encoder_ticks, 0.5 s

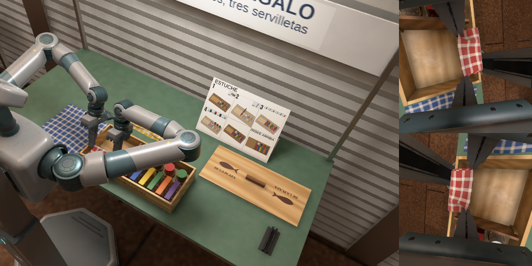R joints 92 46 -95 135 109 -87 -2, 340 -190 100, -36 0 -93, 93 1 -36, 2. L joints 99 9 -102 118 115 -71 12, 339 -47 100, -37 0 -93, -93 -1 37, 2. Torso joints 694. Base. Camera -308 -882 1390, 59 26 -77, 49 -87 8
3091,2570,966,3585,3289,1059,2020,2,3176,2154,885,3388,3351,1240,2180,2,694,0,0,2048

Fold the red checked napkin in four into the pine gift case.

3061,2568,945,3570,3182,1076,2009,3,3170,2146,841,3375,3266,1261,2185,3,696,0,0,2048
